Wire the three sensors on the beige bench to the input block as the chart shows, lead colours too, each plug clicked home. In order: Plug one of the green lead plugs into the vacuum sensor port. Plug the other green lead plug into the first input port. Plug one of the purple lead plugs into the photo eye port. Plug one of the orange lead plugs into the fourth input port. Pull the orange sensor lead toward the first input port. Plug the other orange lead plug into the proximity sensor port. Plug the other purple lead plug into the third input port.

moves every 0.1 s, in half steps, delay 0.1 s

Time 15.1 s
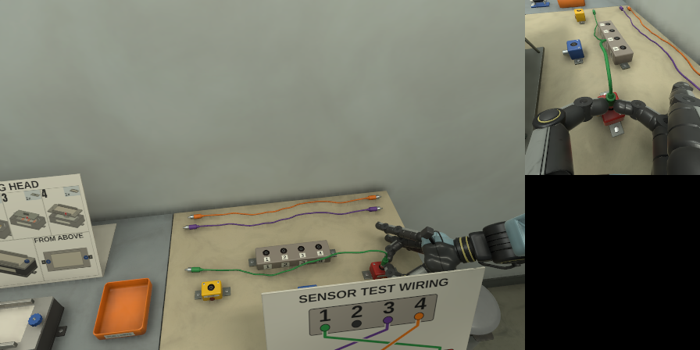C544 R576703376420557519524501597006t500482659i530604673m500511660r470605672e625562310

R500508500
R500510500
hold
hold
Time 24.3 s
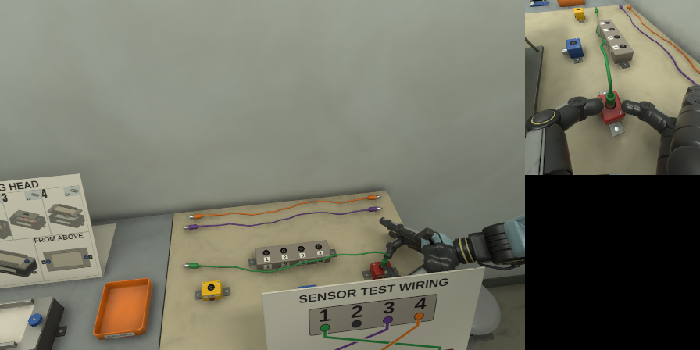C544 R576704376420557519524501597026t500474658i530621661m500524660r470622659e625562310

hold
hold
hold
hold
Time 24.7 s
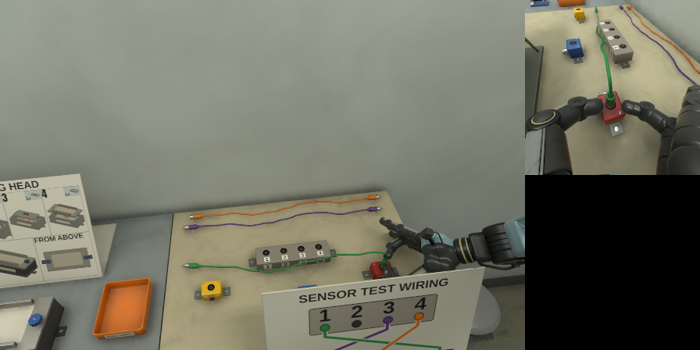C544 R576704376420557519524501597026t500474658i530621661m500524660r470622659e625562310

hold
hold
hold
hold
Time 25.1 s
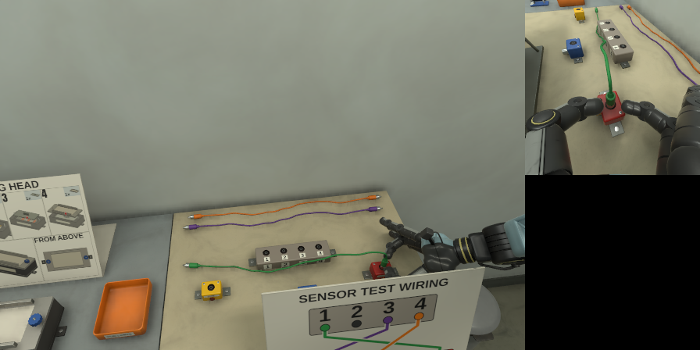C544 R576704376420557519524501597026t500474658i530621661m500524660r470622659e625562310

hold
hold
hold
hold
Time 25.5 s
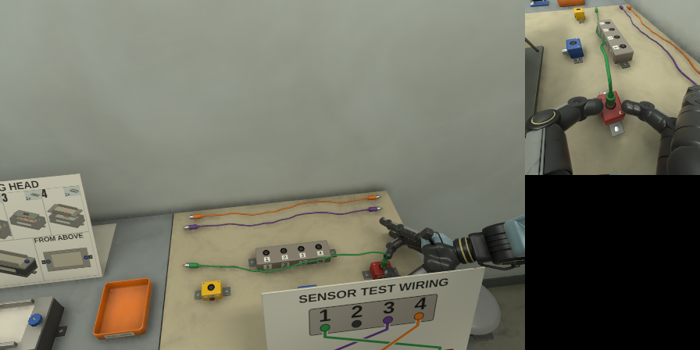C544 R576704376420557519524501597026t500474658i530621661m500524660r470622659e625562310

hold
hold
hold
hold
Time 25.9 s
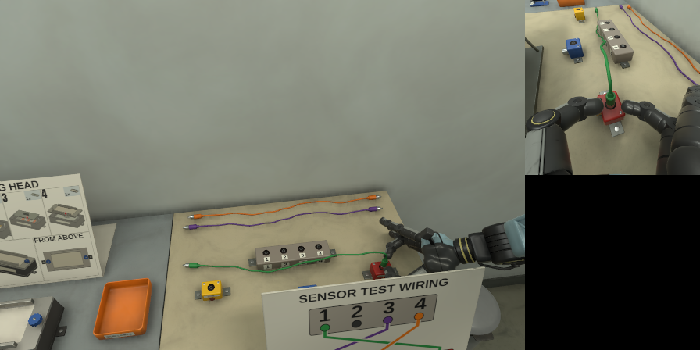C544 R576704376420557519524501597026t500474658i530621661m500524660r470622659e625562310

hold
hold
hold
hold
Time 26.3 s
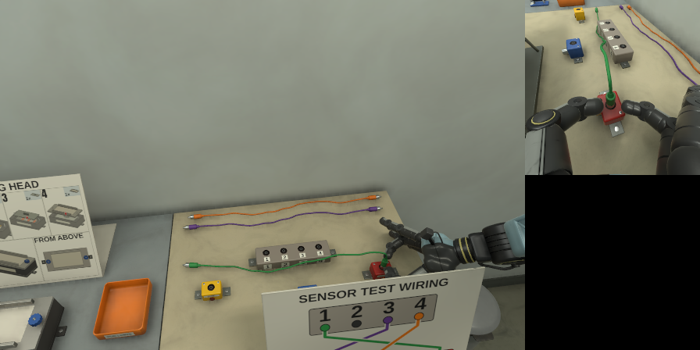C544 R576704376420557519524501597026t500474658i530621661m500524660r470622659e625562310

hold
hold
hold
hold
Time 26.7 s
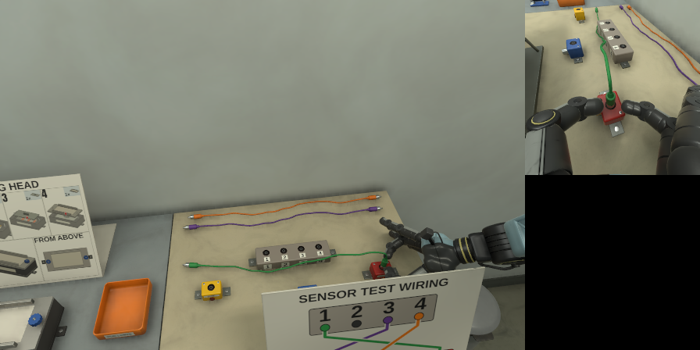C544 R576704376420557519524501597026t500474658i530621661m500524660r470622659e625562310

hold
hold
hold
hold
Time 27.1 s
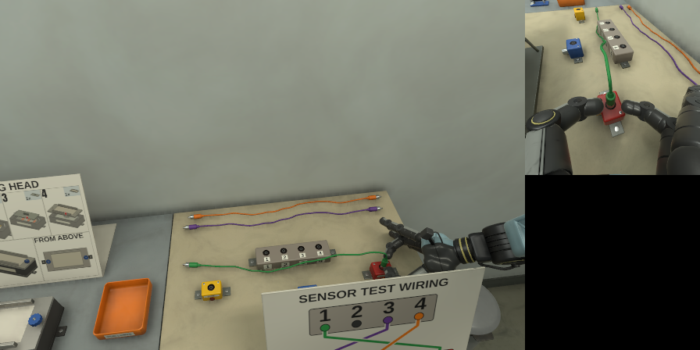C544 R576704376420557519524501597026t500474658i530621661m500524660r470622659e625562310

hold
hold
hold
hold
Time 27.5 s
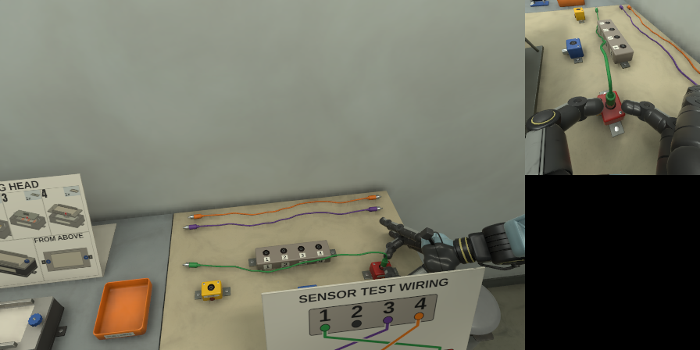C544 R576704376420557519524501597026t500474658i530621661m500524660r470622659e625562310

hold
hold
hold
hold
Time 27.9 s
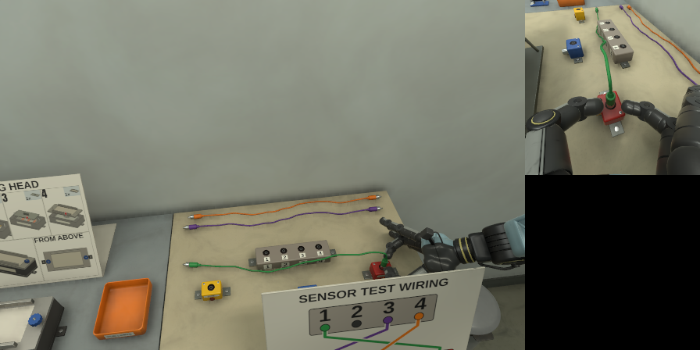C544 R576704376420557519524501597026t500474658i530621661m500524660r470622659e625562310

hold
hold
hold
hold
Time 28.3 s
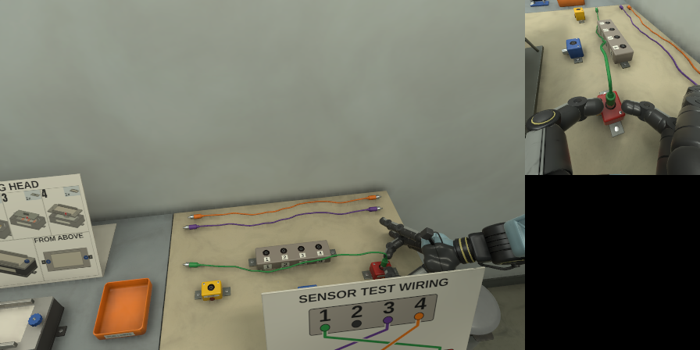C544 R576704376420557519524501597026t500474658i530621661m500524660r470622659e625562310

hold
hold
hold
hold
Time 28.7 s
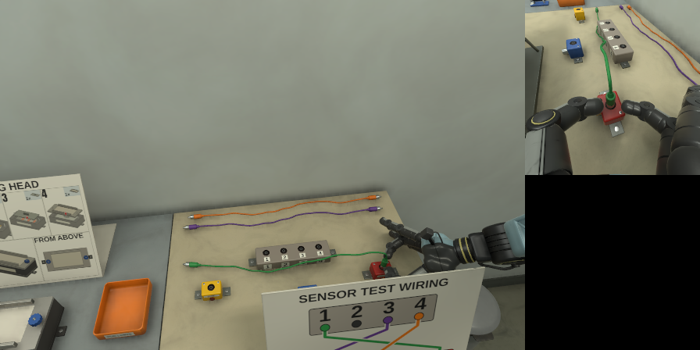C544 R576704376420557519524501597026t500474658i530621661m500524660r470622659e625562310

hold
hold
hold
hold
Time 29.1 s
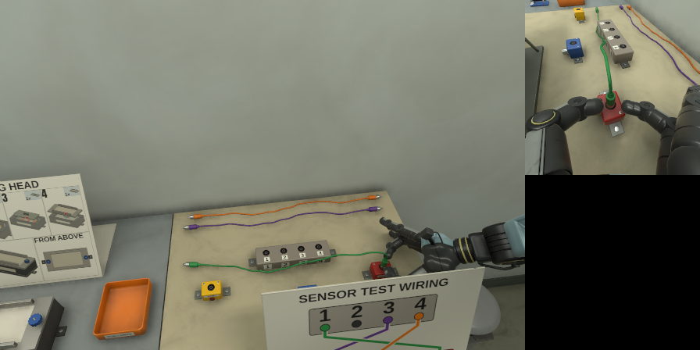C544 R576704376420557519524501597026t500474658i530621661m500524660r470622659e625562310

hold
hold
hold
hold
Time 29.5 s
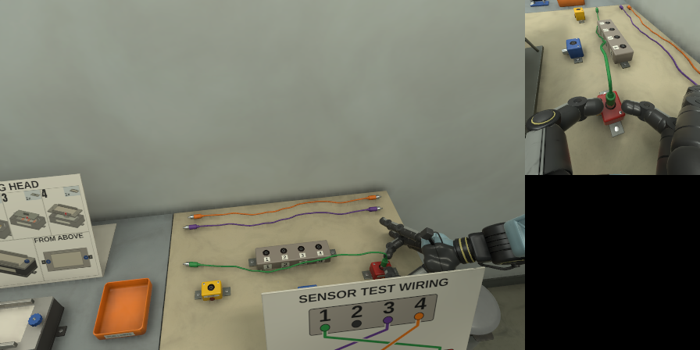C544 R576704376420557519524501597026t500474658i530621661m500524660r470622659e625562310

hold
hold
hold
hold
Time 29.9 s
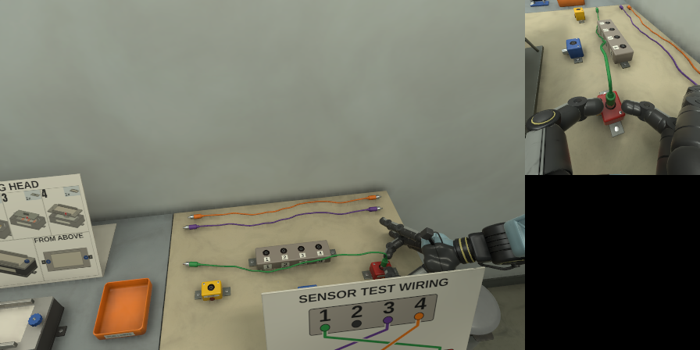C544 R576704376420557519524501597026t500474658i530621661m500524660r470622659e625562310

hold
hold
hold
hold
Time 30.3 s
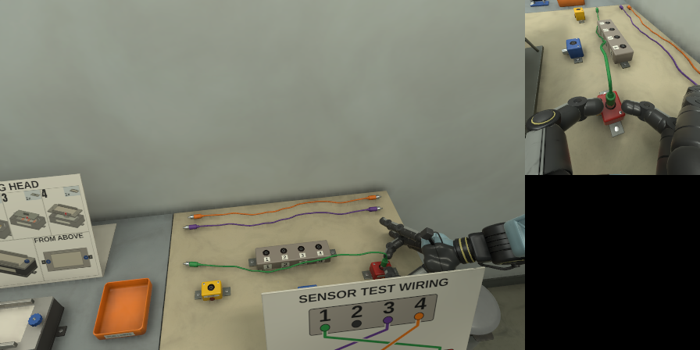C544 R576704376420557519524501597026t500474658i530621661m500524660r470622659e625562310

hold
hold
hold
hold
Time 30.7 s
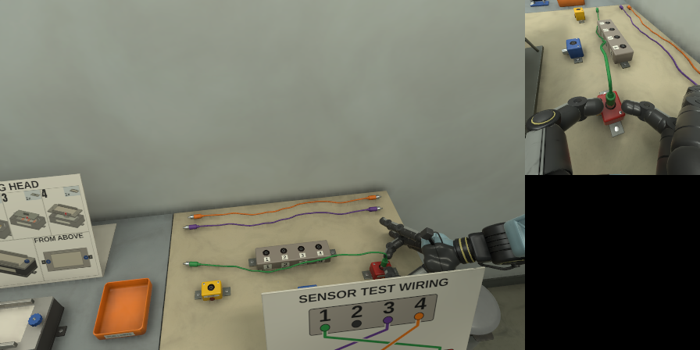C544 R576704376420557519524501597026t500474658i530621661m500524660r470622659e625562310

hold
hold
hold
hold
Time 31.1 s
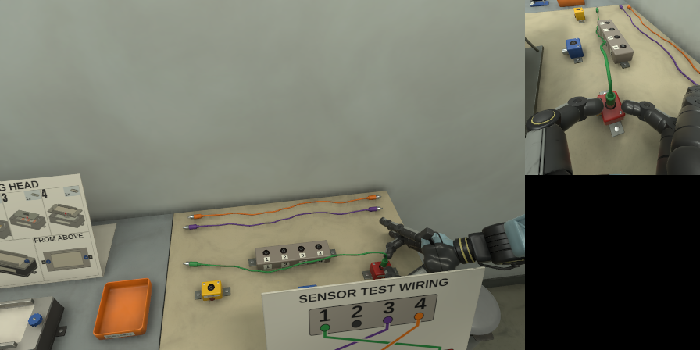C544 R576704376420557519524501597026t500474658i530621661m500524660r470622659e625562310

hold
hold
hold
hold
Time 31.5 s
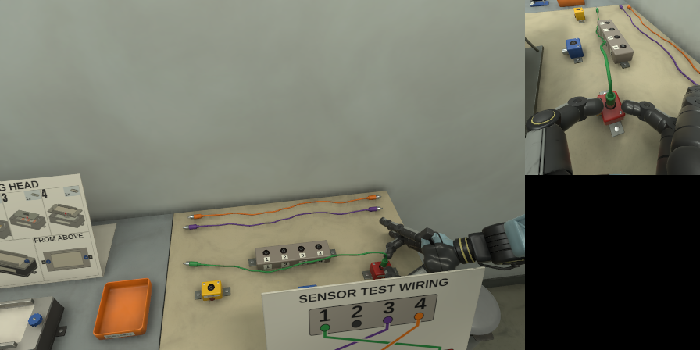C544 R576704376420557519524501597026t500474658i530621661m500524660r470622659e625562310

hold
hold
hold
hold
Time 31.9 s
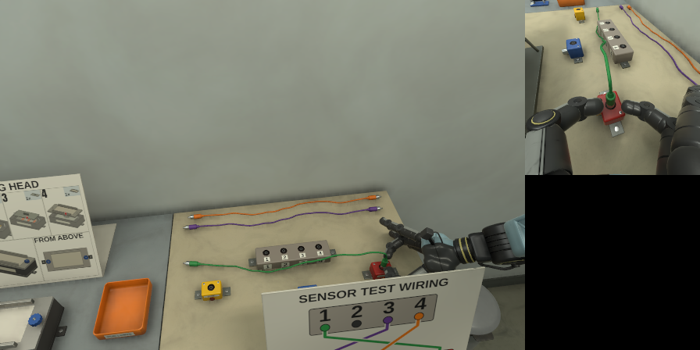C544 R576704376420557519524501597026t500474658i530621661m500524660r470622659e625562310

hold
hold
hold
hold
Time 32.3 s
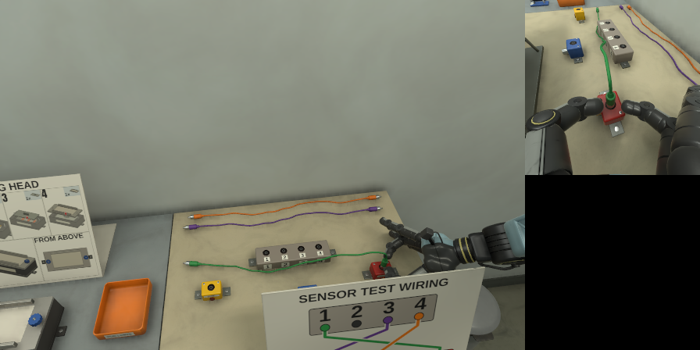C544 R576704376420557519524501597026t500474658i530621661m500524660r470622659e625562310

hold
hold
hold
hold
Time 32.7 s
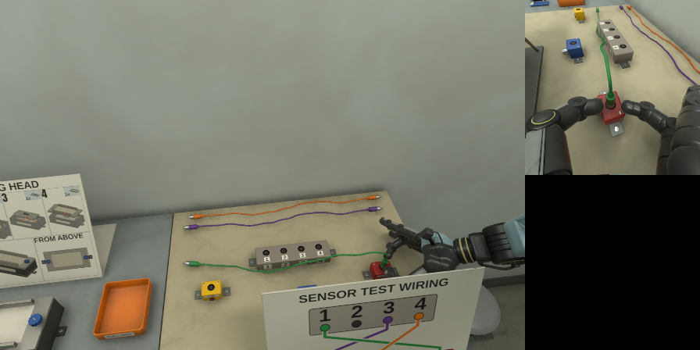C544 R576704376420557519524501597026t500474658i530621661m500524660r470622659e625562310

hold
hold
hold
hold
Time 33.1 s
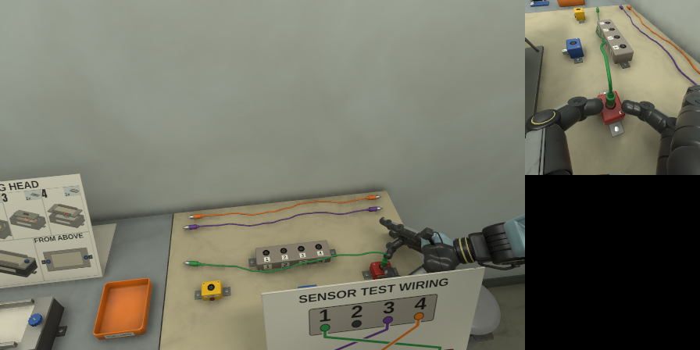C544 R576704376420557519524501597026t500474658i530621661m500524660r470622659e625562310

hold
hold
hold
hold
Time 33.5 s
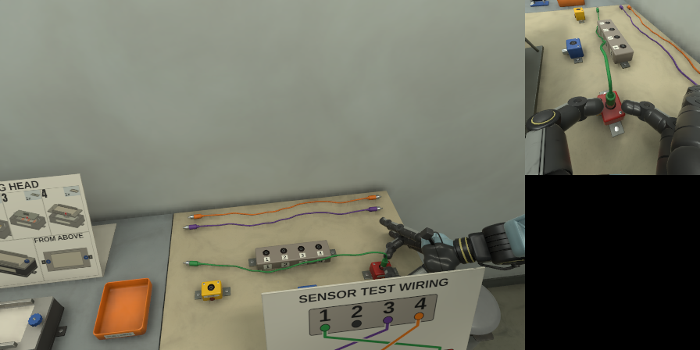C544 R576704376420557519524501597026t500474658i530621661m500524660r470622659e625562310

hold
hold
hold
hold
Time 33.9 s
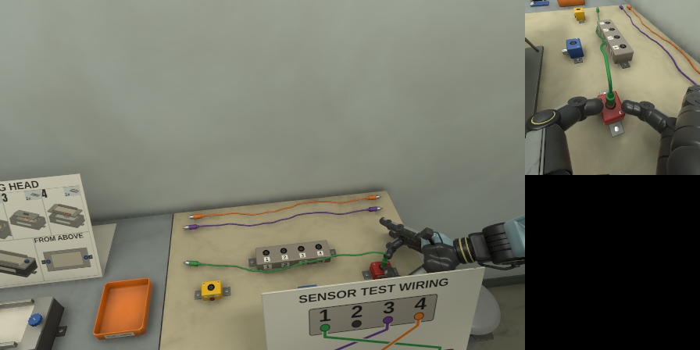C544 R576704376420557519524501597026t500474658i530621661m500524660r470622659e625562310

hold
hold
hold
hold
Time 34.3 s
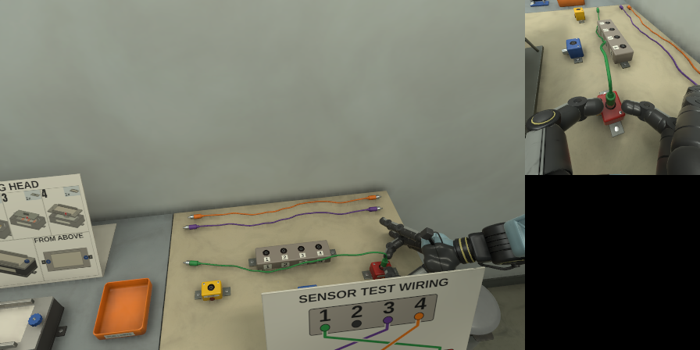C544 R576704376420557519524501597026t500474658i530621661m500524660r470622659e625562310

hold
hold
hold
hold
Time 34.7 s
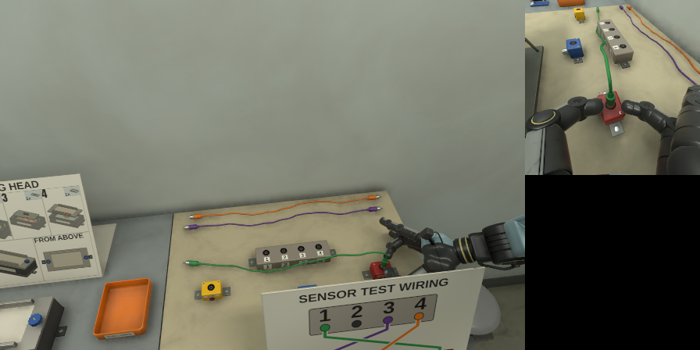C544 R576704376420557519524501597026t500474658i530621661m500524660r470622659e625562310

hold
hold
hold
hold
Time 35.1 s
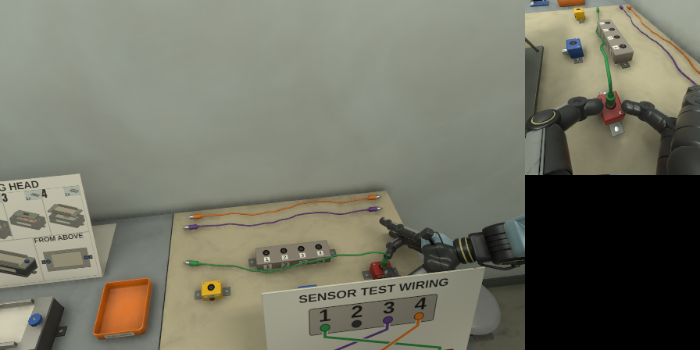C544 R576704376420557519524501597026t500474658i530621661m500524660r470622659e625562310

hold
hold
hold
hold
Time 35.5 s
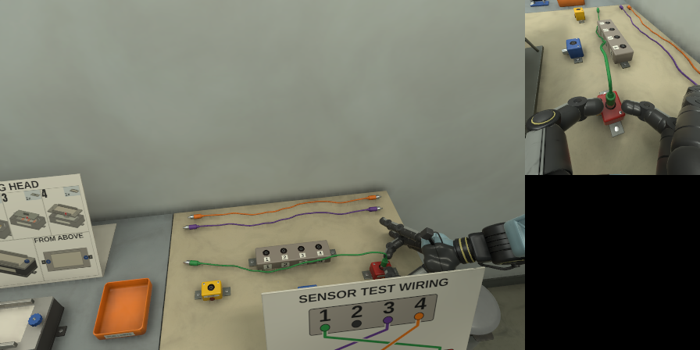C544 R576704376420557519524501597026t500474658i530621661m500524660r470622659e625562310

hold
hold
hold
hold
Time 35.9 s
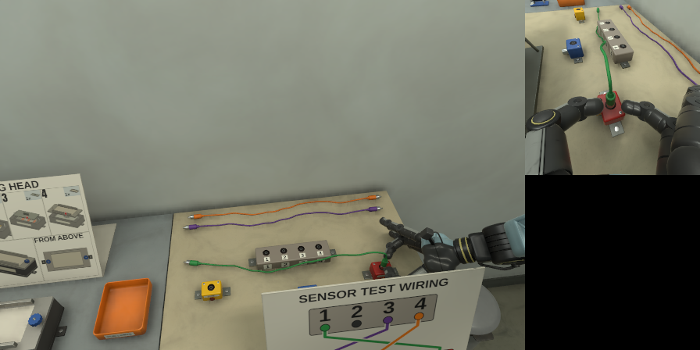C544 R576704376420557519524501597026t500474658i530621661m500524660r470622659e625562310

hold
hold
hold
hold
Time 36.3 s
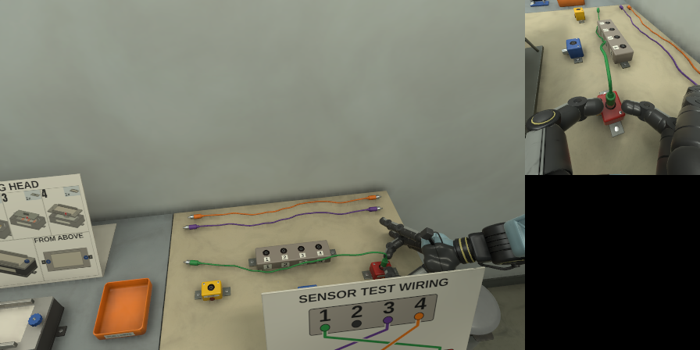C544 R576704376420557519524501597026t500474658i530621661m500524660r470622659e625562310

hold
R486490500499500494500t500499500
R467482501500500488500
R435478503501498482500
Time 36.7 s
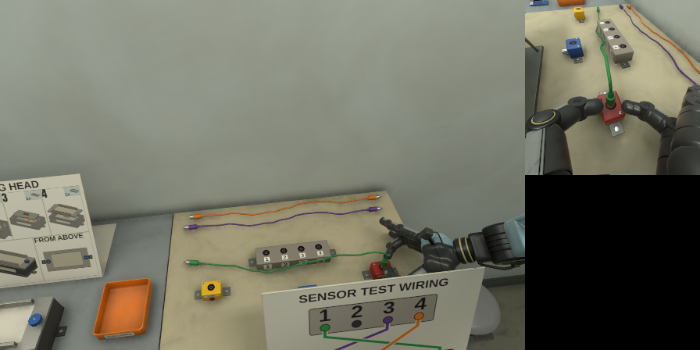C544 R576704376421558519524501597026t500474658i530621661m500524660r470622659e624561310

R410482505501498480500
R390486508501500480500
R381490509501500482500e426456524
R379490511500500484500
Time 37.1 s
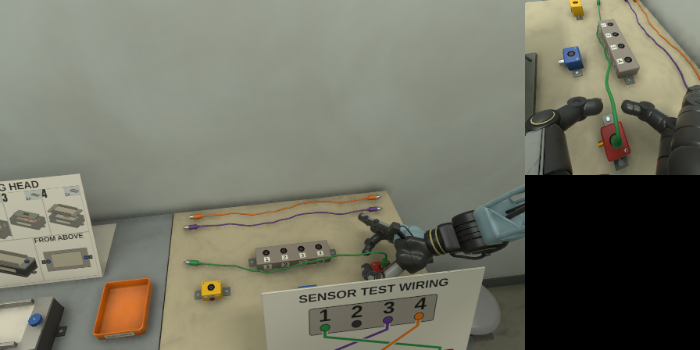C544 R558700378429568519524497597027t500474658i530621661m500524660r470622659e613550312

R379492513500502486500
R381492511502502486500
R381492511504502488500
R379494509503502490500
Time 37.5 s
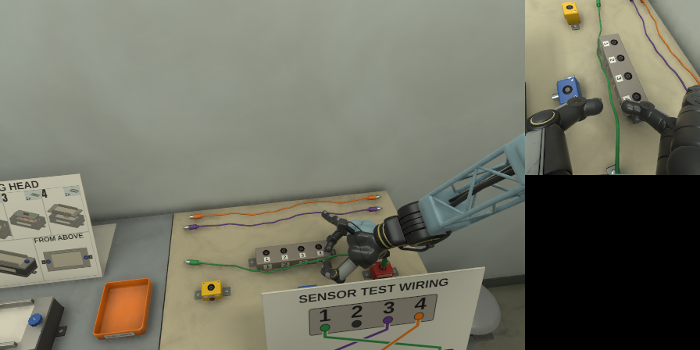C544 R533699380437575520524494597027t500474658i530621661m500524660r470622659e599545317

R379496511503504492500e464510523
R379496511503504494500
R383494509505504497500
R396496509505504497500
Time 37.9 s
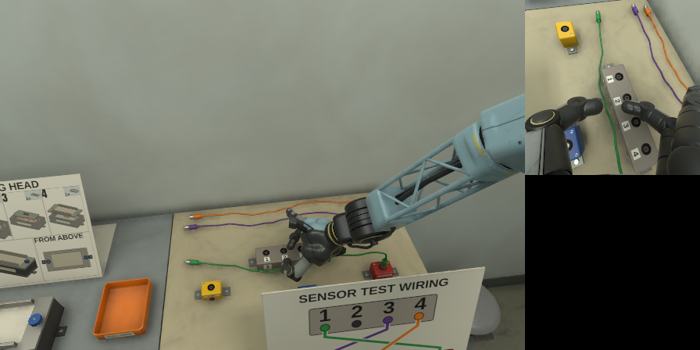C544 R508698382441578523526491596027t500474658i530621661m500524660r470622659e591546322

R412496509502504498500
R411494511504504501500e548590529
R397494511506506503500e539604536
R389498514505510505500e516612545
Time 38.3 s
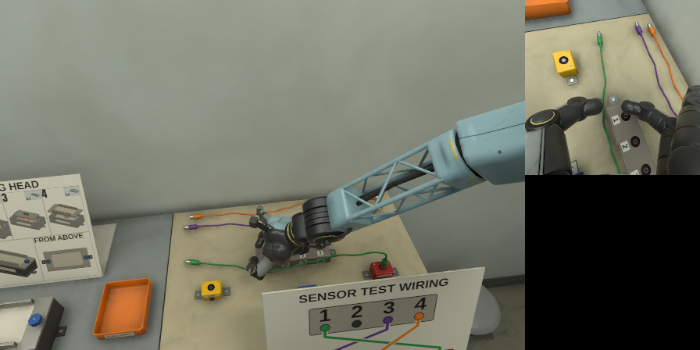C544 R487697384444578526528489595027t500473658i530621661m500524660r470622659e596559328

R385506512505510505500i500505496e485600548
R384516505507510507500e475606549
R389522502507510509500e473620547
R399526501505510509500i500501499
